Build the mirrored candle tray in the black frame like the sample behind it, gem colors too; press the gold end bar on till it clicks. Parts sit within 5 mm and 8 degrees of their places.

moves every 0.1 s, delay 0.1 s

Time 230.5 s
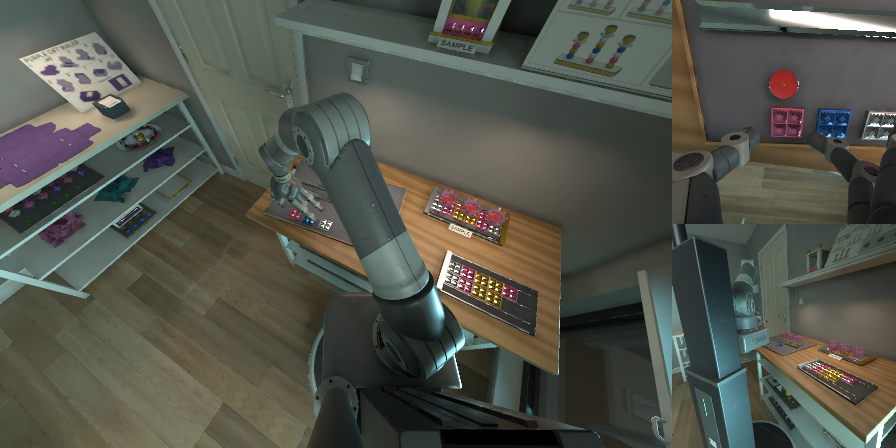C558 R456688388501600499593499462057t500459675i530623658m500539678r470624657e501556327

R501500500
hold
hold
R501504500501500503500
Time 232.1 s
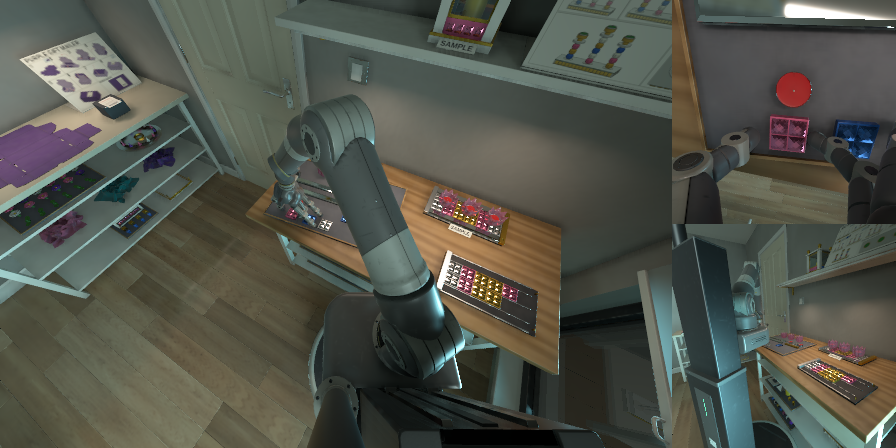C558 R454697389494600502593507463057t500459675i530623658m500539678r470624657e501560331

R502503499498500495500
R502502499499500497500
Rm500501500
hold
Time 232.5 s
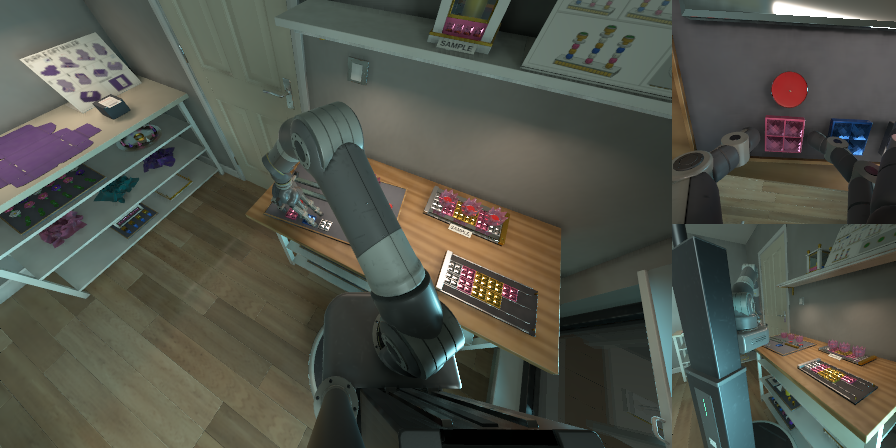C558 R455698389500600500593500463056t500459675i530623658m500539678r470624657e498562331

hold
Rt500504500i500501499m500495500
hold
Rt500504500
Rt500504500i500502498m500495500
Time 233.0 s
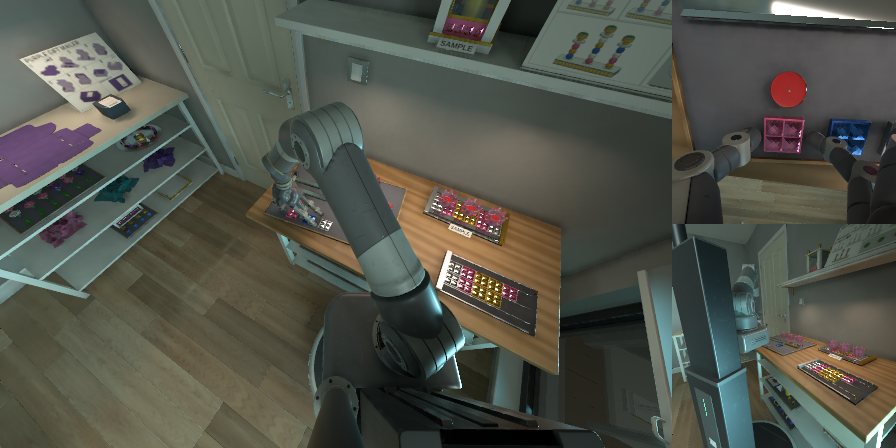C558 R455698389500600500593500463051t500461676i530623659m500536678r470624657e498562331

Rt500504500m500495500
Rt500504500m500495500
Rt500504500m500495500
Ri500502498m500494499r500499501
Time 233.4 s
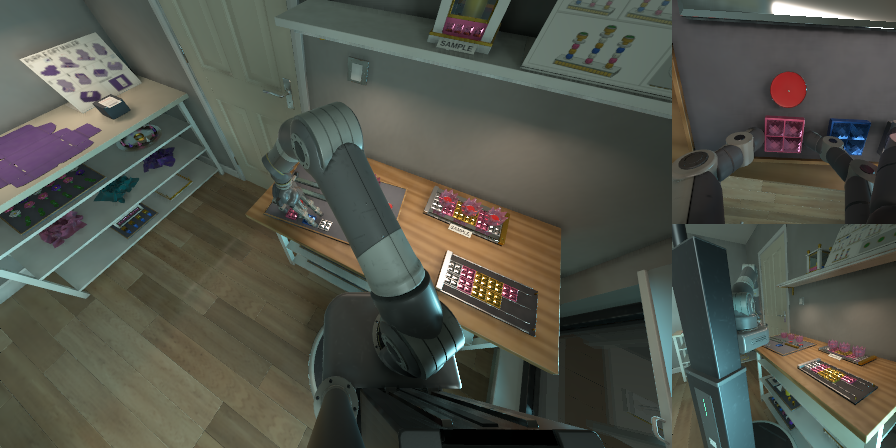C558 R455698389500600500593500463045t500465676i530622660m500533678r470624657e498562331

Rt500507498i500498501m500487496r500493506
Rt500510497i500494505m500481494
R500496500i500493506r500492506
R501487500t500512497i500494504r500492506
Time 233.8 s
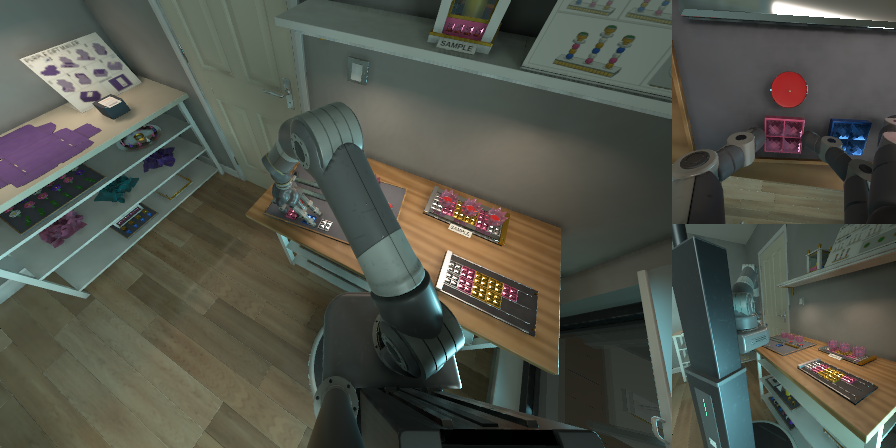C558 R455697389500600500593500463042t500466676i530615666m500531677r470617663e499561330

R507481499i500495503m500483496r500492506
R517479497i500495503r500492505
R529482495i500493505r500492505
R540487492500501500500i500492505r500492505
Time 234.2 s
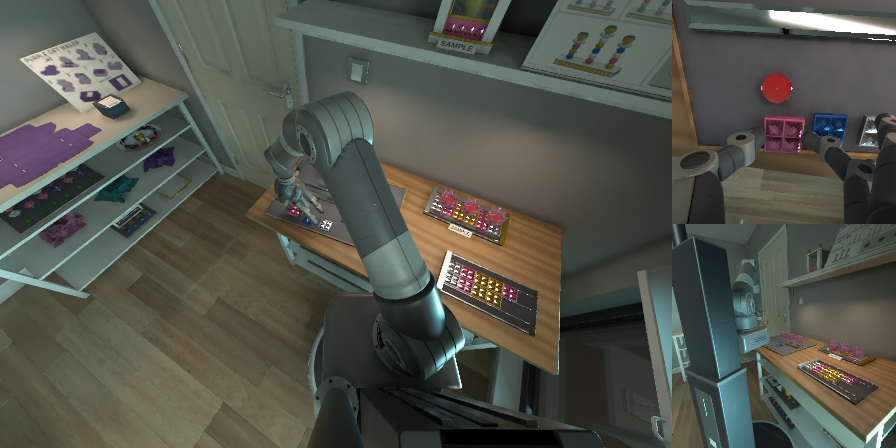C558 R462689387500600500593500463042t500466676i530608670m500531678r470607670e504554327

R548492489i500495503r500492505
R551496487i500501499r500492504
R552499487i500500499e528484494
R552500487499501499500i500498501e528486495
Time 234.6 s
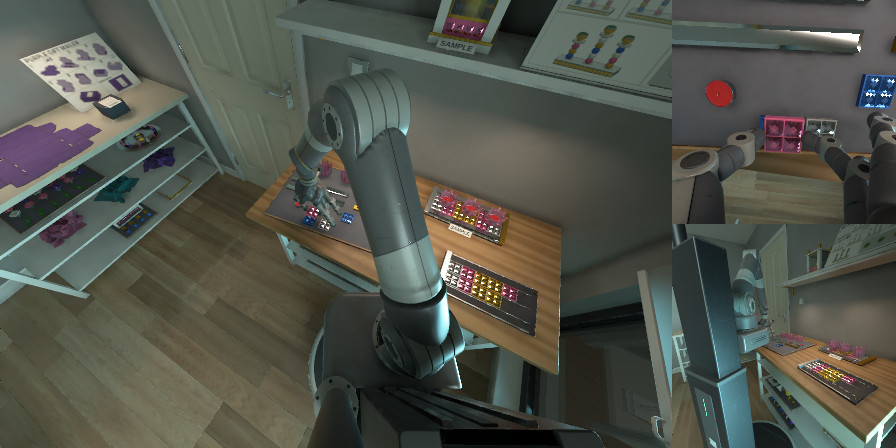C558 R484686382499600500593501462042t500466676i530604672m500531678r470598675e516544323

R551500486i500496502r500497501
R551500485i500495502
R551500484500501500500
R551499483i500496501
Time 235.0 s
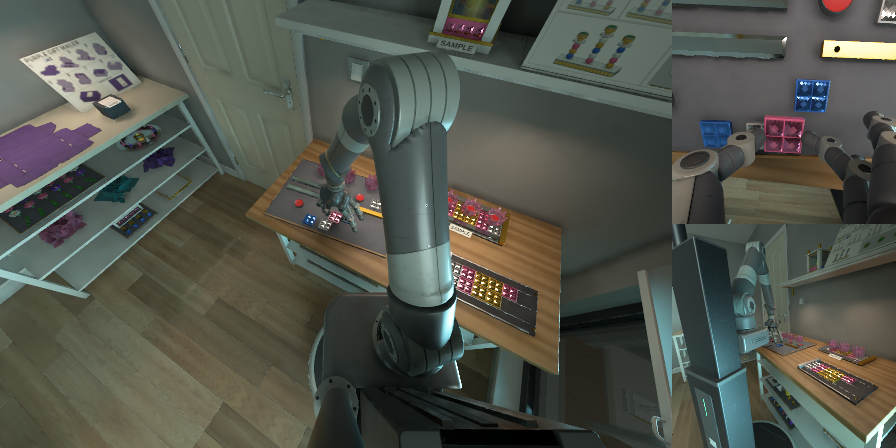C558 R507687376499600500592501461042t500466676i530598675m500531678r470595676e527538319

R551499482i500497501
R550500482499501499500
R549500481
R549500480
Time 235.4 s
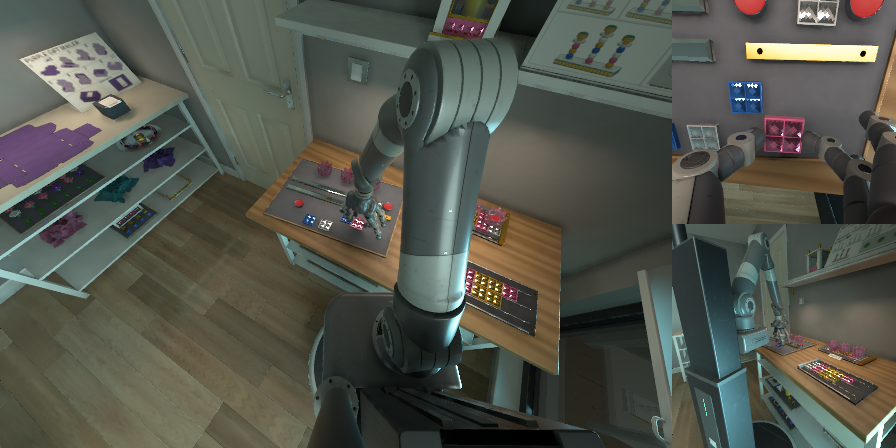C558 R530687368500600500592500460042t500466676i530595676m500531678r470595676e538534315

R549500480500501500500
R549500479e526494489
R549500478e525495489
R548500477500501499500e523495488
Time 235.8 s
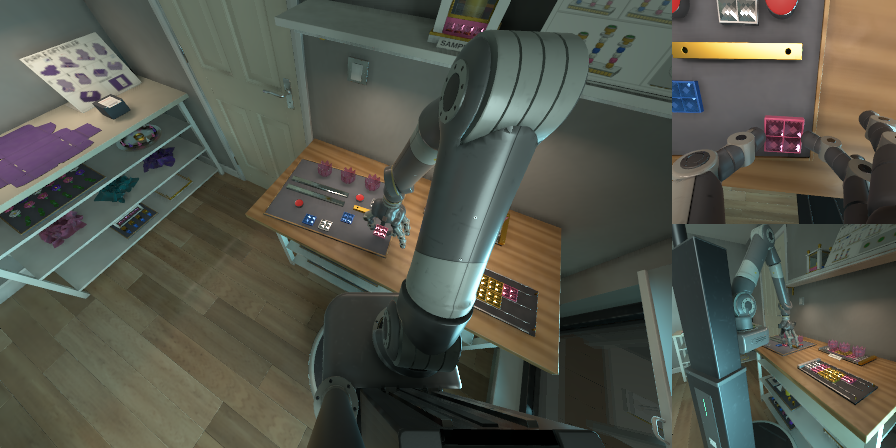C558 R552687358499600500591501459042t500466676i530595676m500531678r470595676e549531310

R547500477e522496488
R547500476499501500500e521497488
R548500475499501500500
R547499475
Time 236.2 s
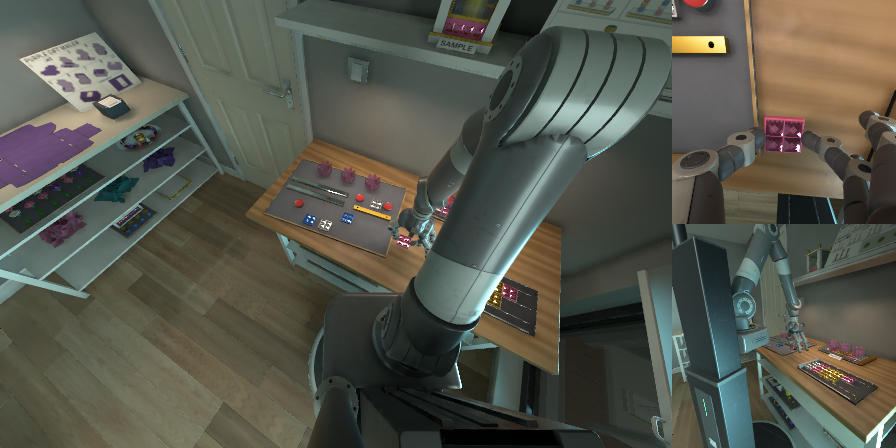C558 R573687348499600500591501458042t500466676i530595676m500531678r470595676e559530304

R546499474500501499500
R546500474
R546500473
R546500472499501500500
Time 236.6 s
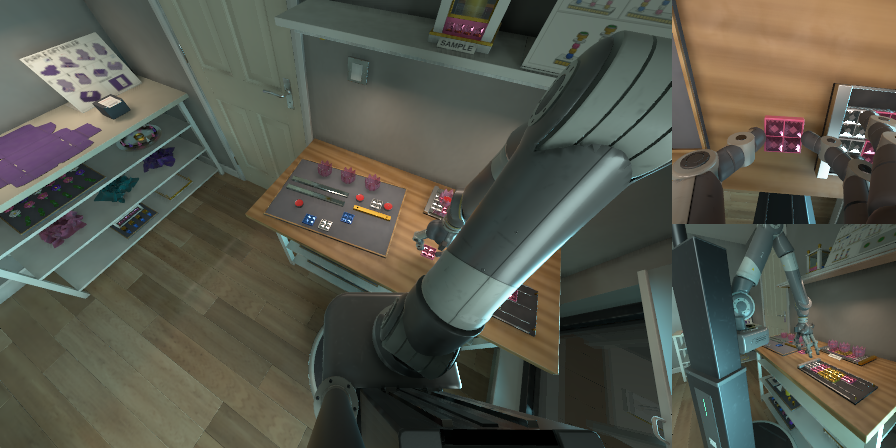C558 R594686336499600500591501457042t500466676i530595676m500531678r470595676e568530298

R545500472
R544500472500501499500
R544500471e522503484
R544500469
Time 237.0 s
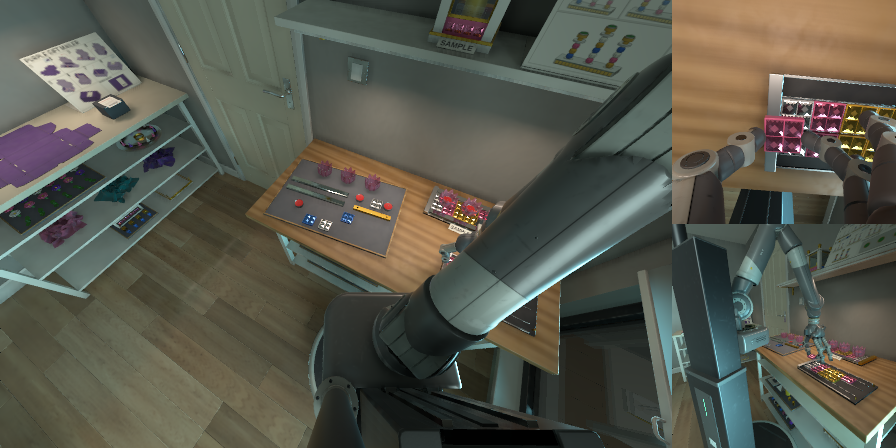C558 R614686323499600500590501456042t500466676i530595676m500531678r470595676e579531292

R544500469500501500500
R543500469
R542500468499501499500
R542500468
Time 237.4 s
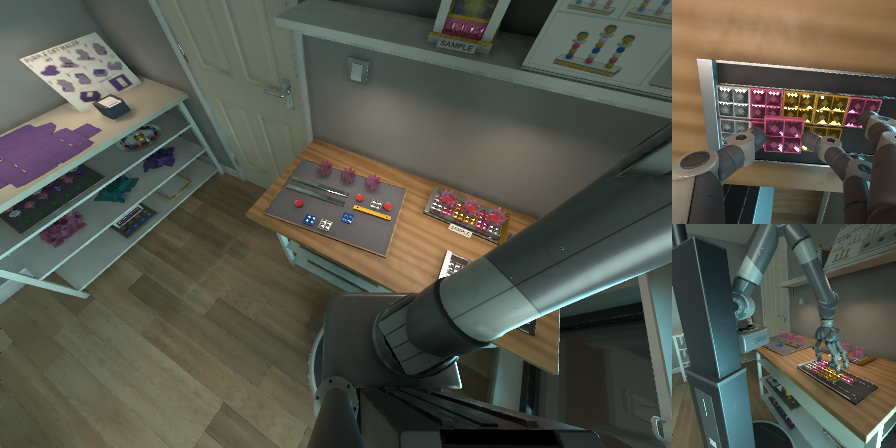C558 R634687309499600500589501455042t500466676i530595676m500531678r470595676e588534286

R542499468500501499500
R541499467
R537501470
R531504474
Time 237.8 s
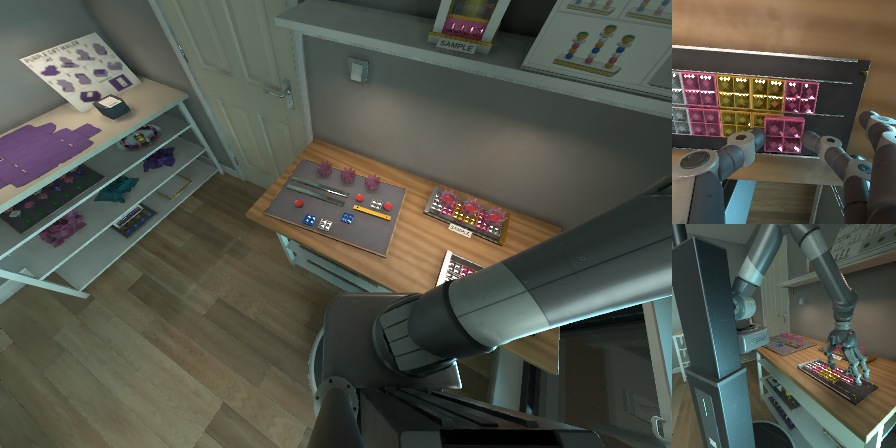C558 R652687295500600500589501455042t500466676i530595676m500531678r470595676e597537279

R522508481499501500500
R512511490
R505510496
R502504499500500499500
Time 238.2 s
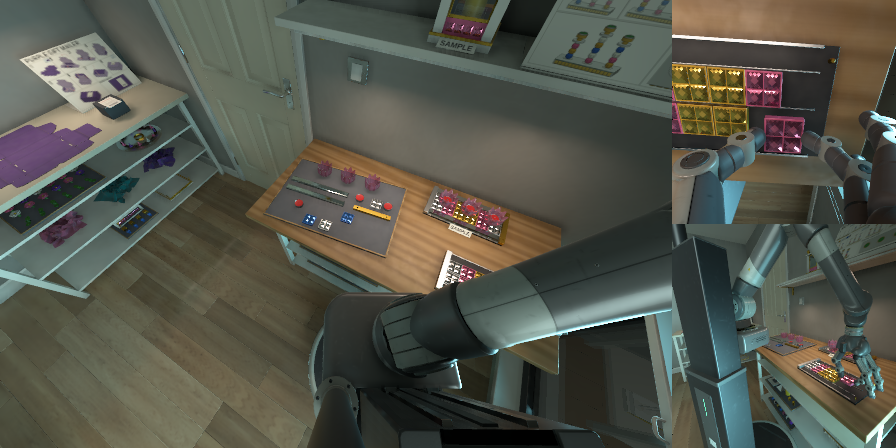C558 R659691290499600499589501454042t500466676i530595676m500531678r470595676e603542278

hold
hold
R499500500
R499504500
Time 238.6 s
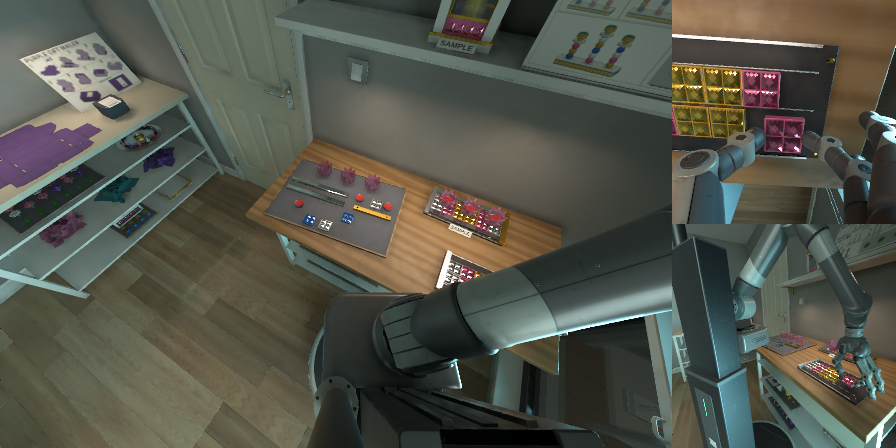C558 R659691290500600500589500454042t500466676i530595676m500531678r470595676e603542278

R500510501500500499500
R500513501
R500511500e508506496
R500508500e506504495
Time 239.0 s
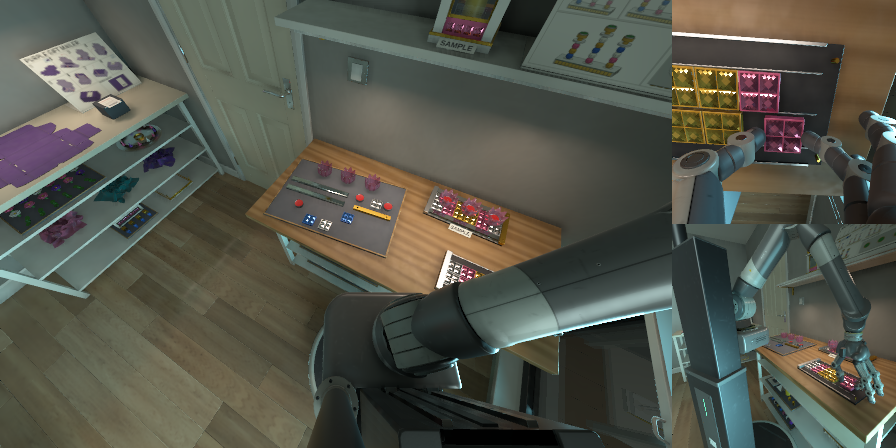C558 R659696290500600499589499454042t500466676i530595676m500531678r470595676e606544278

R500505500e503503499
R499503501e502501501
Re501500500
R500501500501500500500
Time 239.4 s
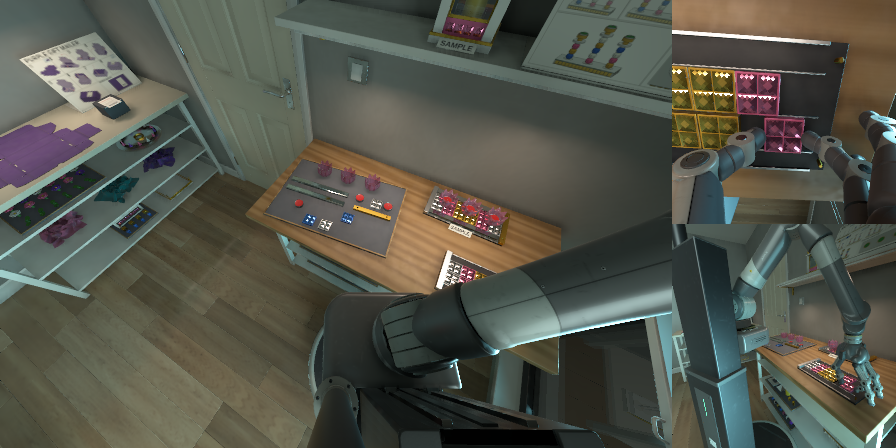C558 R659697290500600500589499454042t500466675i530595676m500531678r470595676e607545277

hold
hold
R500500500500500501500t500506499m500491498
R500499499501500502500t500501500m500499500
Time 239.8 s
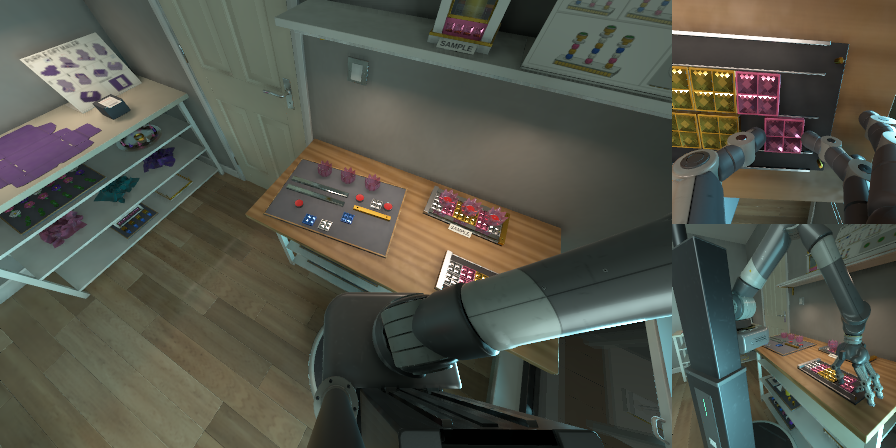C558 R659697290500600500589500454042t500466675i530595676m500531678r470595676e607545277

R501498499502501503500t500498500m500501500
R500498500502501504500t500497500m500503500
R501497500503500506500t500496500m500503500
R501496500504500508500t500496500i500508496m500505500r500508496
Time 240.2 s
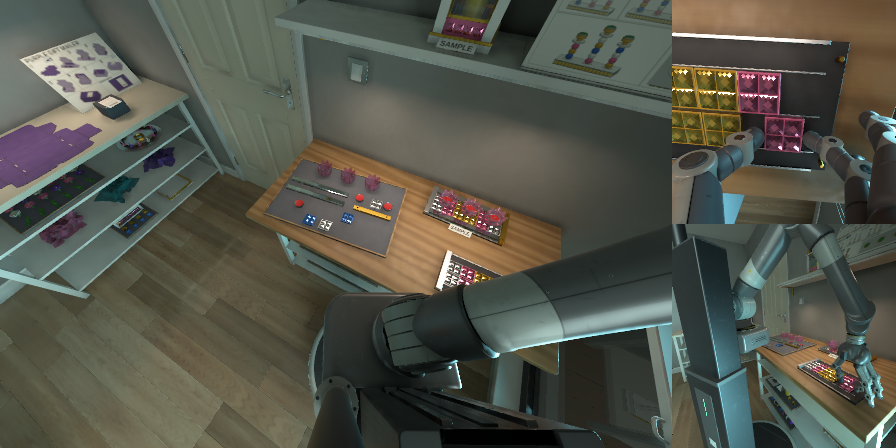C558 R659696290493600504588508454048t500463676i530595676m500534678r470595676e609546273

R496497502503501505500t500496500i500519490r500516491
R490499505i500520488m500503500r500517490
R486500508i500517488r500516490
R485500508i500512491m500501500r500512492
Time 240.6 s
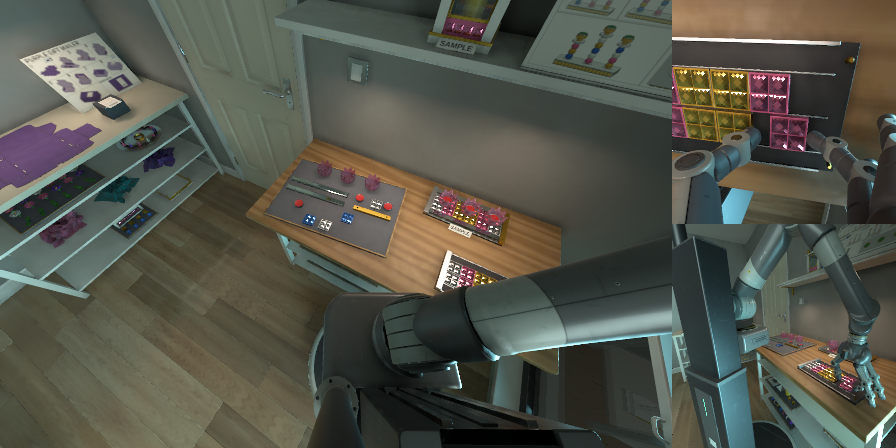C558 R655696292489599506587513453055t500460676i530616664m500538678r470613666e609546272

R488500506i500508493r500510492
R490500505i500504496r500507494
Ri500501499
R499500501i500503497
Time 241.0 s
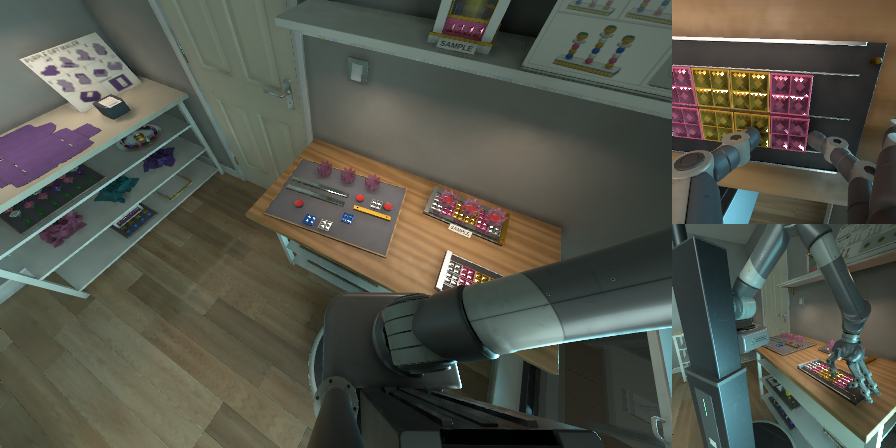C558 R651696294489599506587513453056t500459676i530620661m500539678r470623658e607544273

Ri500503497
Ri500505496r500501499
R500498500t500499500i500503497m500501500
R500491500
R498483502i500505496
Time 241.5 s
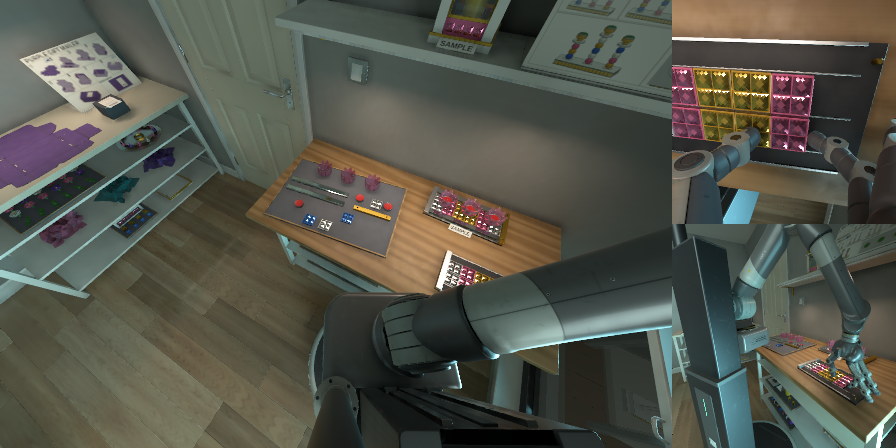C558 R651695294489599506587513453057t500459676i530620661m500539678r470624657e606544273

R490480508i500503497
R481482515500499500500
R471486523i500505496
R464490529499499499500i500505496
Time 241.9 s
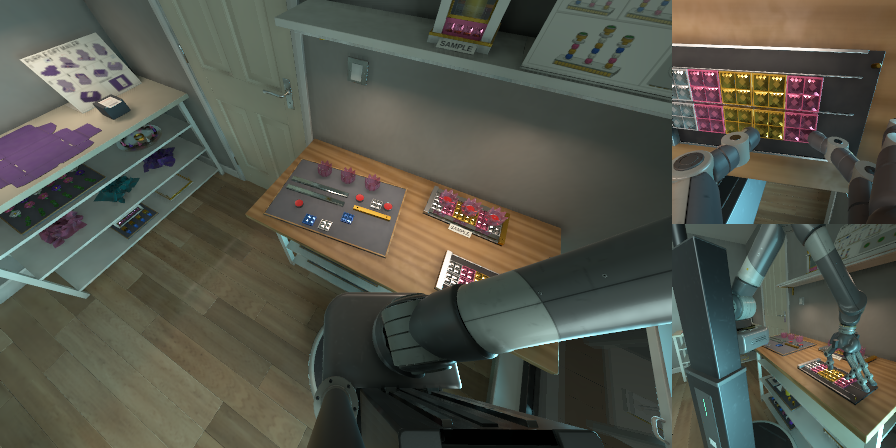C558 R645687299489599506588512454057t500459676i530619662m500540678r470625657e597537276

R460495531
R458498531500499500500i500503497
R458500530500499500500
R458500530499499499500
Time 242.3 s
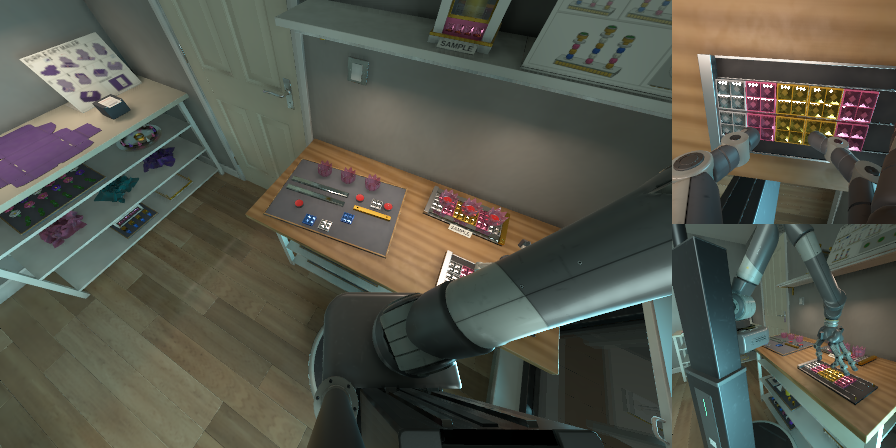C558 R627685313491599505588511455058t500459676i530624658m500540678r470625657e587532283

R457500530
R456500529500499500500
R456500528500499500500
R456499528500499499500
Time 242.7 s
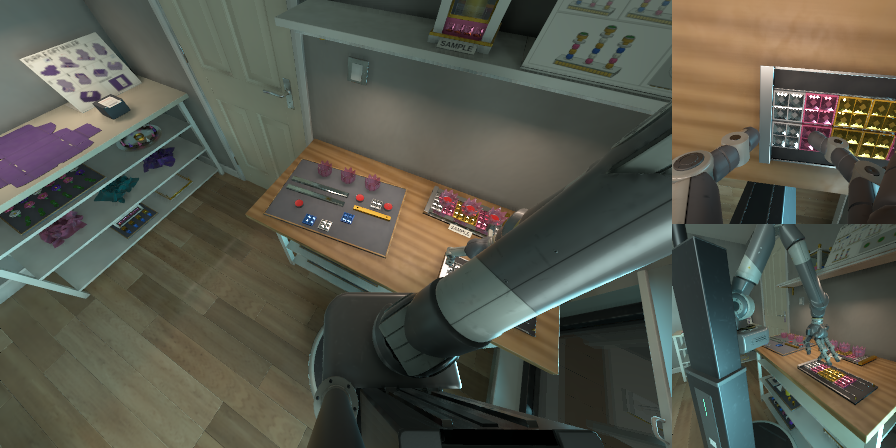C558 R607685326492600504589509456058t500459676i530625657m500540678r470625657e577530290

R455500527500499499500e482497511
R455500526500499500500
R455500526500499500500
R454500525500499499500
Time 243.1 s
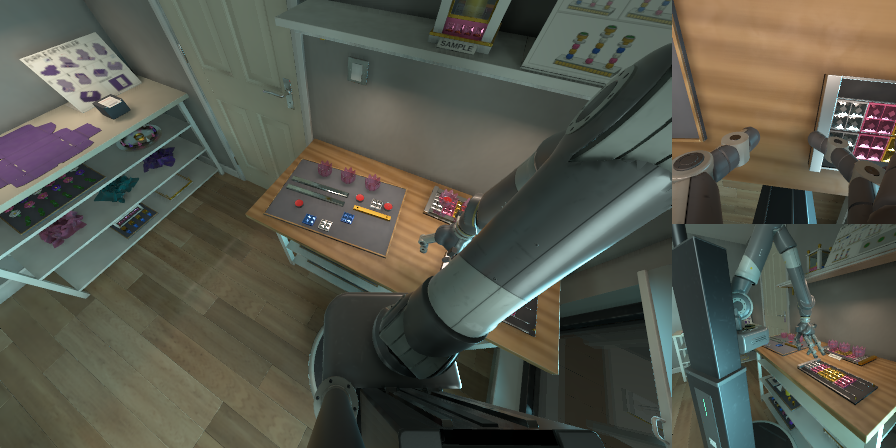C558 R587685338494600503590507457058t500459676i530625657m500540678r470625657e568528296

R454500524500499499500
R453500523500499500500
R453500523500499500500
R453500523500498500500
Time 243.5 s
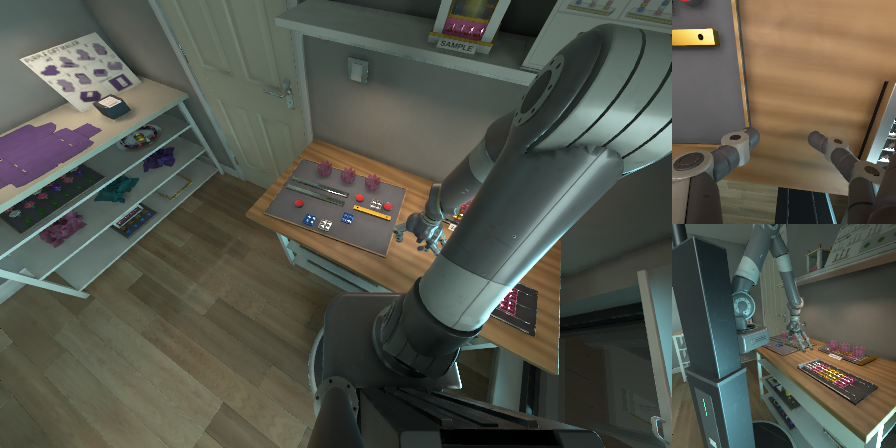C558 R566685348495600502591505458058t500459676i530625657m500540678r470625657e557529302

R452500522500499499500
R452500521500499499500
R452500519e481504512
R452500519500499500500e481505511
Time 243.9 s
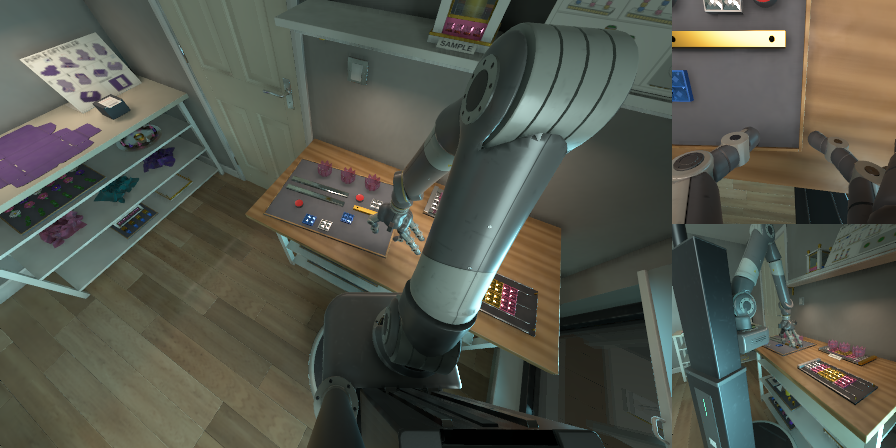C558 R545685358497600502591503460058t500459676i530625657m500540678r470625657e547530308

R452499519500499500500e478506511
R451500518500499499500e476507512
R450500517500499499500
R450500516500499500500
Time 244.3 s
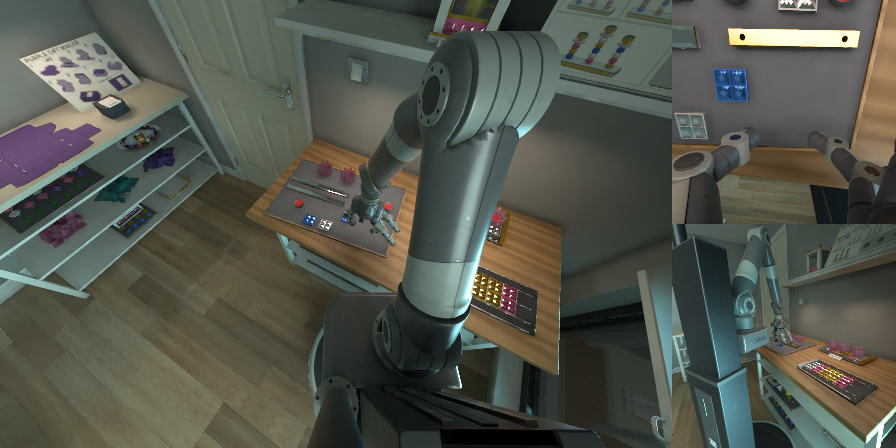C558 R523685366499600501592502461058t500459676i530625657m500540678r470625657e536533313

R450500515500499500500
R452500514499499500500
R457501512500499500500
R463503510500499499500
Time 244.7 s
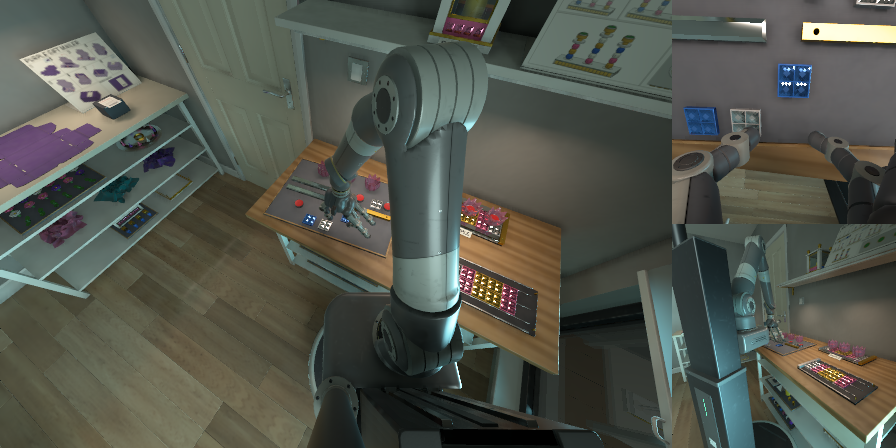C558 R501685372500600500592500462058t500459676i530625657m500540678r470625657e524538318

R475507507
R486510504
R495507502
R499502500
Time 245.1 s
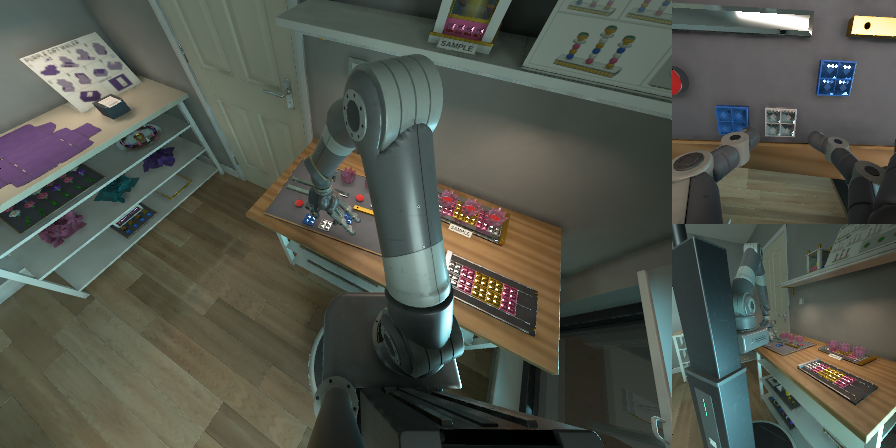C558 R491688374501600500593499462058t500459676i530625657m500540678r470625657e519541321

hold
hold
R501505500
R500512499500499501500
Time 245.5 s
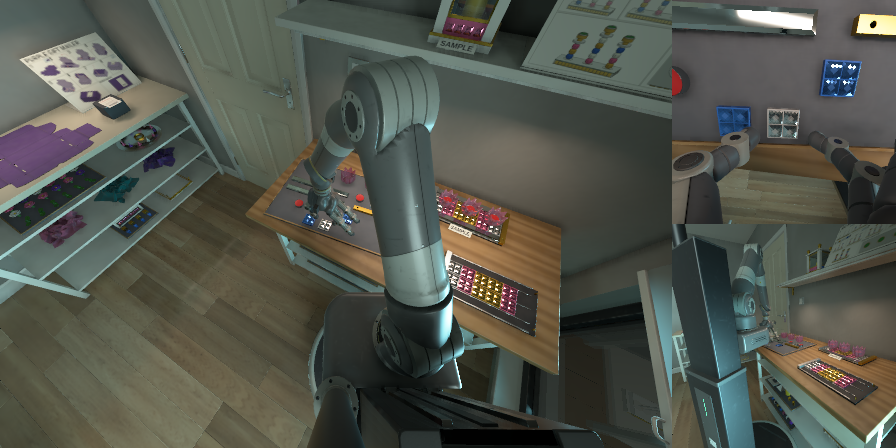C558 R491689375501600500593500462058t500459676i530625657m500540678r470625657e519542321

R500516500
R501517500
R501514500
R500510500
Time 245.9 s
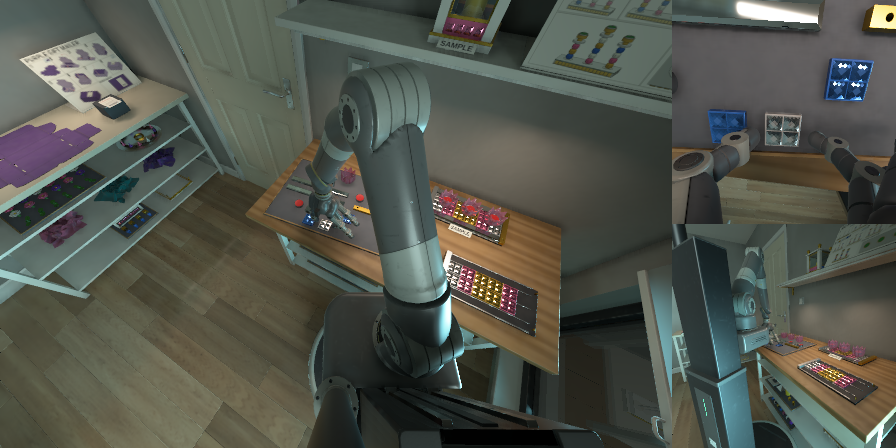C558 R491696374500600500593500463058t500459676i530625657m500540678r470625657e518546325

R500505500
hold
hold
Rt500504500m500496500
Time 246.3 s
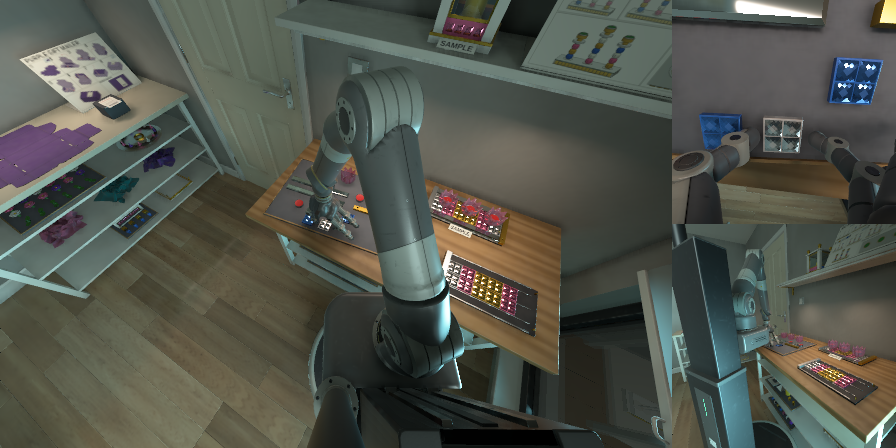C558 R491698374500600500593500463058t500459676i530625657m500540678r470625657e517546326

Rt500505500m500495500
hold
Rt500505500m500495500
Rt500505500m500495500
Rt500505500m500495500
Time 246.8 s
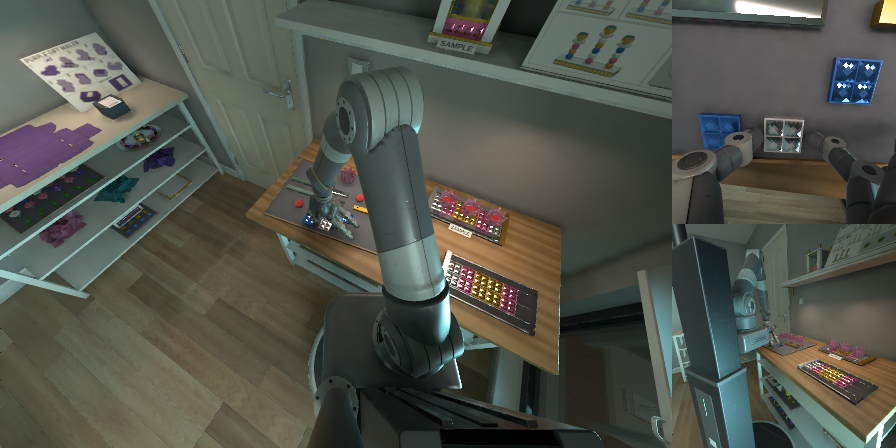C558 R491698374500600500593500463048t500464676i530625657m500535678r470625657e517546326

Rt500505500m500495500
Rt500503499i500498501m500494498r500499502
Rt500507498i500493506m500487496r500495505
Rt500510497i500493506m500481495r500493506
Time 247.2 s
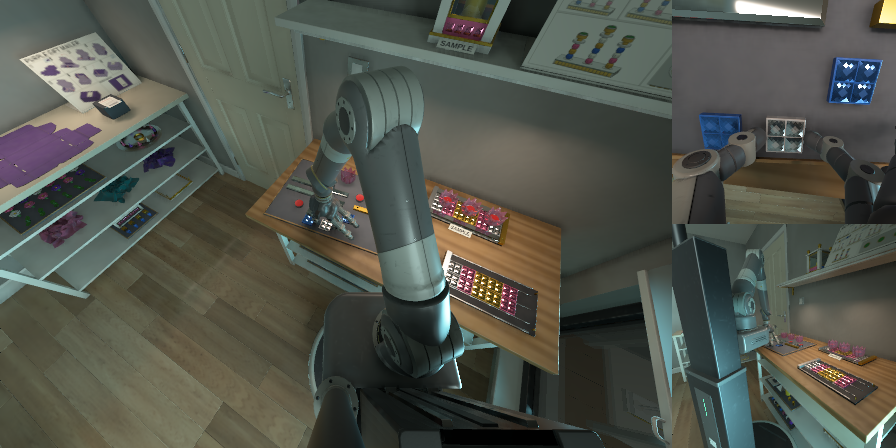C558 R491698374500600500593500463043t500467676i530622659m500533678r470624658e517546326

R500499500t500511497i500492506r500493506
R500492500t500512497i500492506r500492506e506495497
R502483499i500492506r500492506
R511479497i500492505r500492506
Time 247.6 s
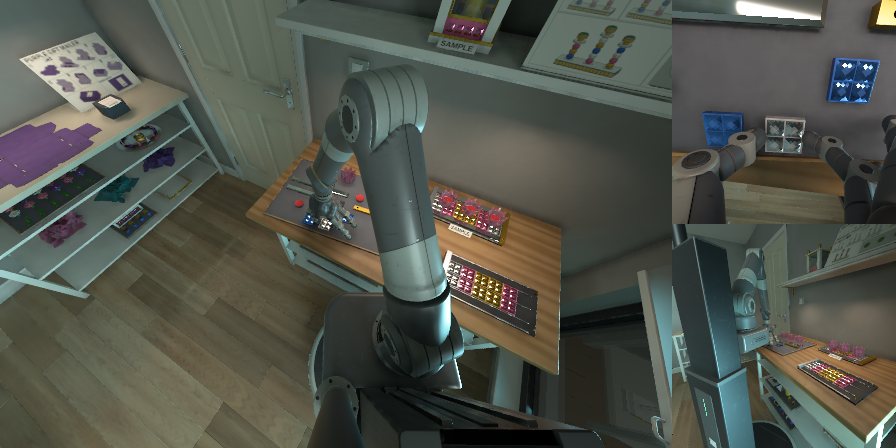C558 R491694374500600500593500463042t500467676i530612666m500532678r470614666e519544324

R522481494500501500500i500492505r500492505
R534485492i500492505r500492505
R544490489i500492505
R549495487499501500500i500491504r500494503
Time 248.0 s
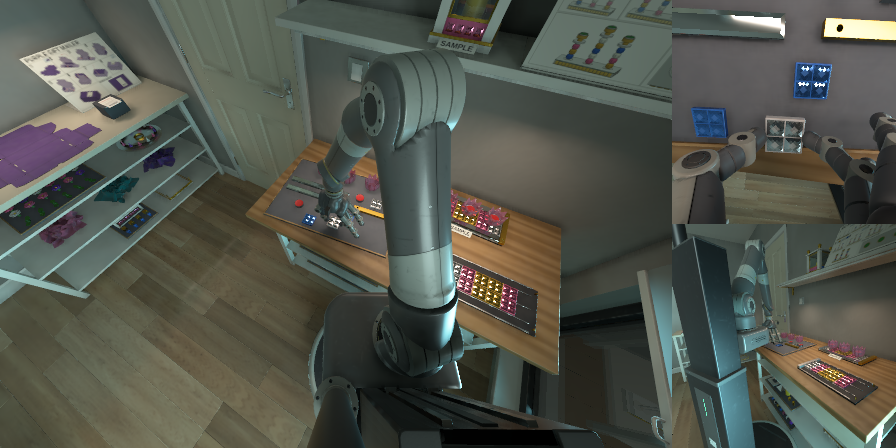C558 R506687371500600501593501462042t500467676i530603673m500532678r470605672e528537318

R551498486
R550499485500501500500i500495502r500496502
R550499483r500496502
R550500483e525494490
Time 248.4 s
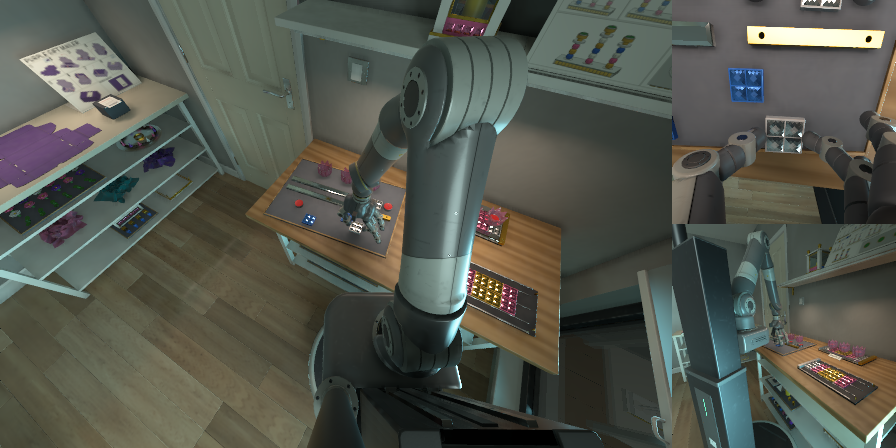C558 R528686364499600500592501461042t500467676i530595676m500532678r470599675e539533313

R549500483500501499500e525495490
R549500482r500497501
R549500481
R549500480499501500500
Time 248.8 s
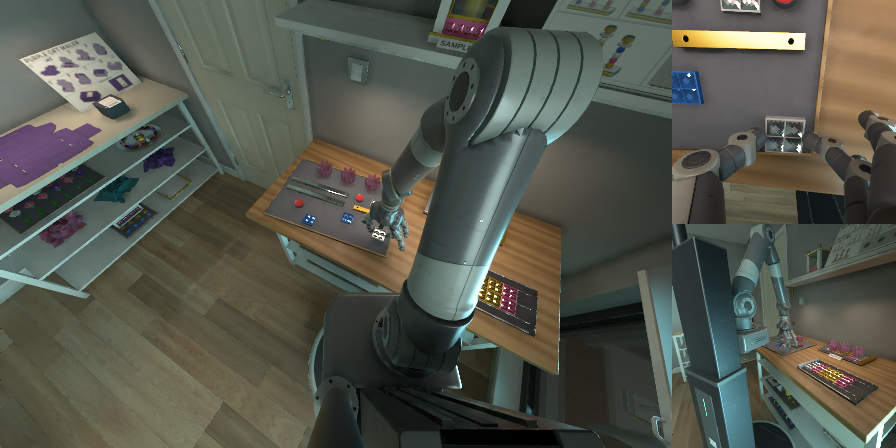C558 R550686356500600501592501460042t500467676i530595676m500532678r470595676e550531308

R548500480
R548500479
R547499479500501499500
R547500478
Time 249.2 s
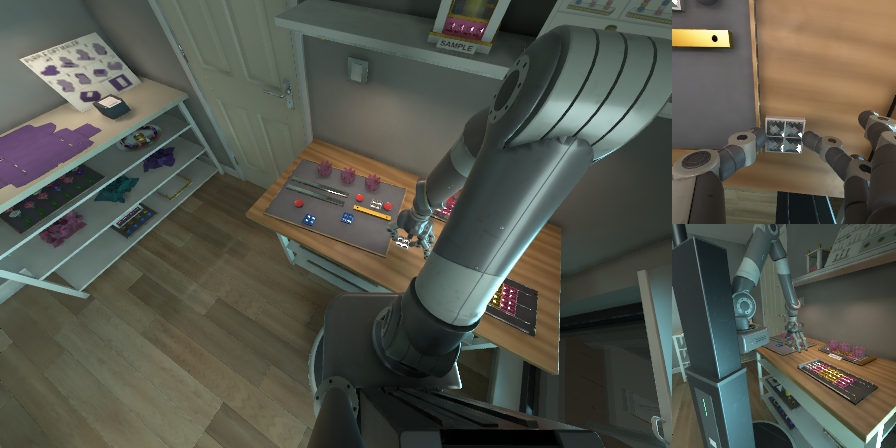C558 R572686347499600500591501459042t500467676i530595676m500532678r470595676e560529303

R547500477
R547500476499501500500
R547500476
R546500475500501499500e522502486
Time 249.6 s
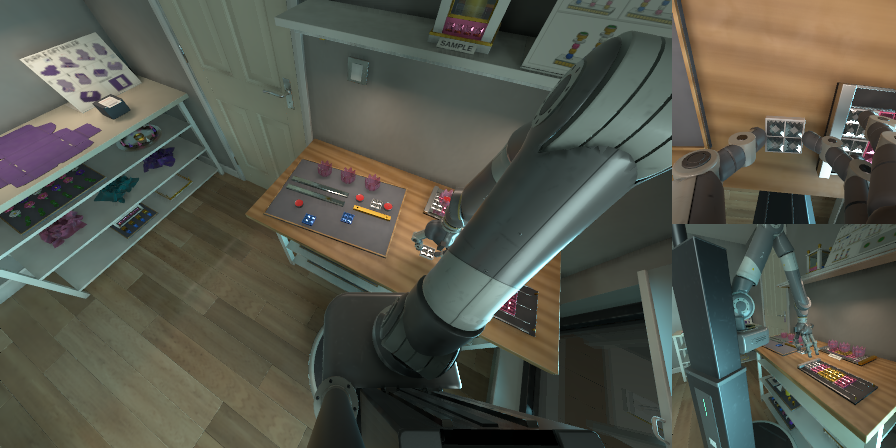C558 R593687337499600500591501458042t500467676i530595676m500532678r470595676e569530298

R546500475
R545499474500501499500
R545499473
R544500472500501500500
